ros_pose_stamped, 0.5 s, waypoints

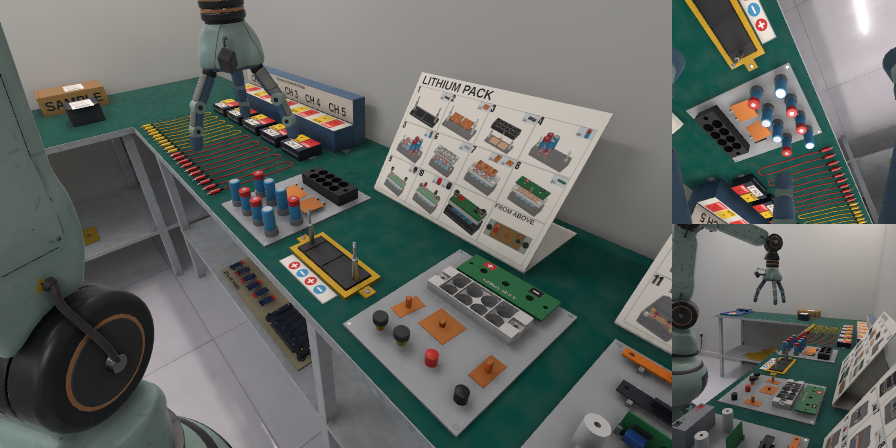R 345 16 281, 0 0 -100, 0 100 0, 142, tips 0 -82 147, 71 41 147, -71 41 147. Base. Camera -160 -320 490, 77 29 -57, 32 -95 -5
pose: {position: {x: 0.3450, y: 0.0160, z: 0.2807}, orientation: {x: 0.000, y: 1.000, z: 0.001, w: 0.000}}
gripper: {position: 0.1421}
thumb: {thumb_x: 0.0000, thumb_y: -0.0818, thumb_z: 0.1467}
index: {index_x: 0.0707, index_y: 0.0408, index_z: 0.1467}
middle: {middle_x: -0.0707, middle_y: 0.0408, middle_z: 0.1467}
base: {forward: 0.0000, left: 0.0000, turn_left: 0.000}

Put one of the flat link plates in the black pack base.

pose: {position: {x: 0.3453, y: 0.0156, z: 0.2806}, orientation: {x: 0.000, y: 1.000, z: 0.000, w: 0.000}}
base: {forward: 0.0155, left: 0.0710, turn_left: -0.298}
